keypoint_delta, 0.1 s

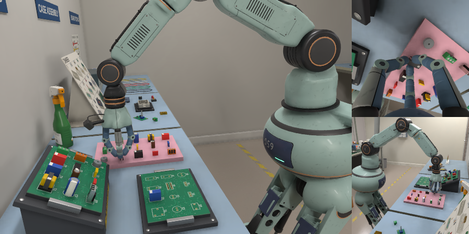R -183 357 765, 0 100 0, -23 0 97, 10, tips 0 -12 146, 12 5 146, -13 6 146. Base. Camera 400, -1 31 95, 100 3 0

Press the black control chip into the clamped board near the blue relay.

R503482496500500512499500491t500508496i486493492m514494492 B500500500
